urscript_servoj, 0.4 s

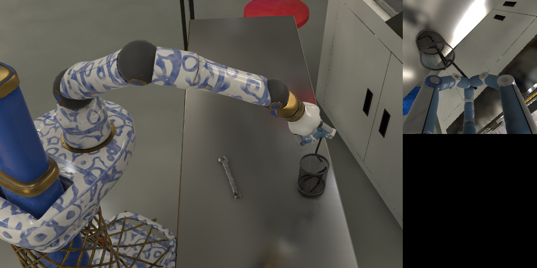R joints 102 51 46 85 -23 23 -24, 345 -605 941, 51 -38 -77, 62 -46 64, 0, tips 0 -7 131, 8 3 133, -9 3 133. Torso joints 516. Camera -619 -870 1855, 60 42 -68, 52 -85 -5
servoj([1.7776, 0.8966, 0.8075, 1.4812, -0.3996, 0.4001, -0.4162])
rq_move(254)
set_thumb([0.000, -0.007, 0.131])
set_index([0.008, 0.003, 0.133])
set_middle([-0.009, 0.003, 0.133])
set_torso([0.516])

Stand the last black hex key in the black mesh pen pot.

servoj([1.7884, 0.9111, 0.8137, 1.4904, -0.3997, 0.3787, -0.4262])
rq_move(255)
set_thumb([0.000, -0.002, 0.128])
set_index([-0.002, -0.002, 0.125])
set_middle([0.001, -0.001, 0.126])
